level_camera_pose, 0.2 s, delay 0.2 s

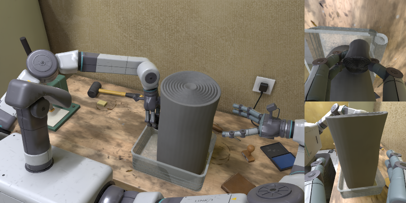R 280 569 644, -87 21 44, 45 1 89, 126, tips 0 -75 146, 12 75 147, -12 74 147. L 24 736 822, 13 99 -5, 38 0 93, 25, tips 0 25 145, 12 -17 146, -12 -17 146. Camera 895, 1 61 80, 100 -2 0
R570642411413521544545501589126t500500500i500500500m500500500 L506684455513599495538500593025t500500500i500500500m500500500

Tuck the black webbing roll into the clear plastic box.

Rt500501500i500499500 L507699455513599495539500592010t500493498i500507498m500506498
